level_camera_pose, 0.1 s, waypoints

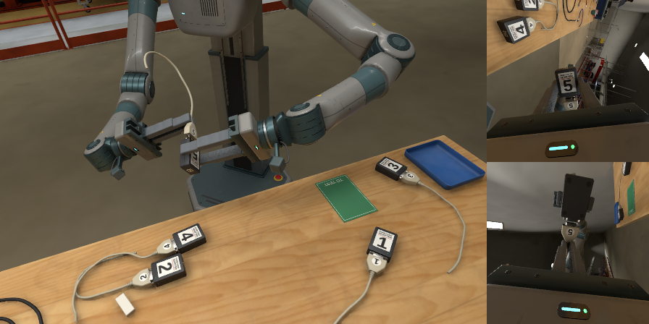R -165 412 638, 94 -33 2, 30 89 35, 8. L -146 443 545, -95 30 7, -31 -88 -36, 49. Camera 645, -5 65 75, 100 7 0
R459603409594467502530589535008 L463611386405530507469412464049

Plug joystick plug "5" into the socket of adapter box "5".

R459603408595468502530589536000 L463611386405531506469412464039
